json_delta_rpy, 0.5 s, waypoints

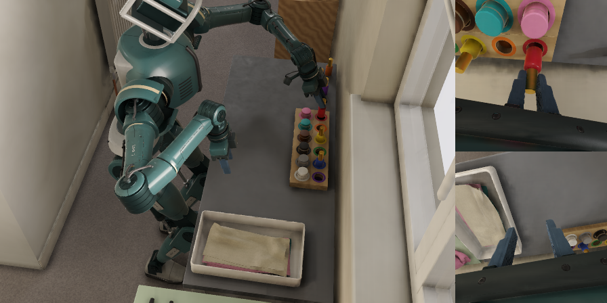R 303 -263 202, 21 2 -98, -9 100 0, 46. L 569 171 97, 46 -7 -88, 16 99 1, 16. Base. Camera 491 -1268 1399, -12 65 -75, 98 19 0

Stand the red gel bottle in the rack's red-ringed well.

{"right": {"position": {"x": 0.2, "y": 0.1, "z": 0.0}}, "left": {"position": {"x": 0.1, "y": 0.1, "z": -5.8}, "grip": 0.00}, "base": {"forward": 0.0, "left": -0.1, "turn_left": 0.0}}
